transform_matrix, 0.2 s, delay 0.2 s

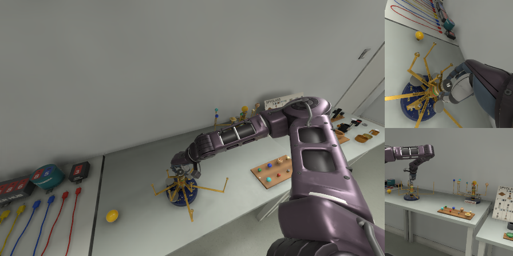R 429 -105 157, -1 -1 -100, 68 73 -2, 20, tips 13 17 104, 14 62 106, 6 37 53, -8 35 47, -18 35 43. Base. Camera 130 -36 636, 72 -29 -63, -38 -93 0
matrix: -0.732 0.682 -0.013 0.429 0.682 0.731 -0.010 -0.105 0.002 -0.016 -1.000 0.157; gripper: 0.020; thumb: 0.013 0.017 0.104; index: 0.014 0.062 0.106; middle: 0.006 0.037 0.053; ring: -0.008 0.035 0.047; little: -0.018 0.035 0.043
base: 0.000 0.000 0.000

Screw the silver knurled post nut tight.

matrix: -0.961 0.278 -0.002 0.432 0.278 0.961 -0.007 -0.104 0.000 -0.007 -1.000 0.158; gripper: 0.021; thumb: 0.013 0.016 0.104; middle: 0.006 0.036 0.059; ring: -0.008 0.034 0.052; little: -0.018 0.034 0.047
